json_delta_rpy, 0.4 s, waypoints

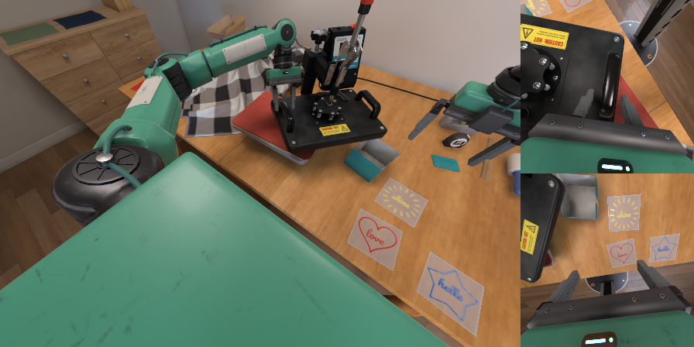R 567 -109 337, 0 0 -100, 0 -100 0, 110. L 597 324 223, -32 -39 -87, -77 63 0, 50. Camera 110 45 631, 42 34 -84, 63 -78 0

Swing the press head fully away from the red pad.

{"right": {"position": {"x": -0.1, "y": 0.0, "z": 0.1}, "rotation": {"roll": 0.1, "pitch": -0.1, "yaw": 0.0}}, "left": {"position": {"x": 0.4, "y": -1.0, "z": -0.4}, "rotation": {"roll": -0.1, "pitch": 0.0, "yaw": 0.4}, "grip": 0.41}}
